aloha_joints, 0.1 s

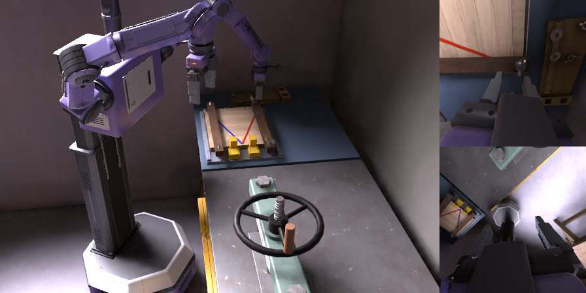R joints 152 31 54 83 3 -126 84, 471 -187 549, 0 0 -100, 0 -100 0, 94. L joints 133 37 -35 88 20 -41 152, 376 611 119, 0 0 -100, -30 95 -1, 46. Torso joints 735. Base. Camera 1007 -1280 1197, -33 75 -57, 92 40 -1
[2.318, 0.646, -0.609, 1.530, 0.342, -0.723, 2.657, 0.49, 2.651, 0.548, 0.950, 1.443, 0.055, -2.206, 1.468, 1.00, 0.735, 0.000, 0.000, 0.000]

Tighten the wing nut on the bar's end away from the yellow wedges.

[2.371, 0.660, -0.660, 1.569, 0.331, -0.714, 2.622, 0.47, 2.650, 0.547, 0.950, 1.441, 0.055, -2.206, 1.467, 1.00, 0.734, 0.000, 0.000, 0.001]
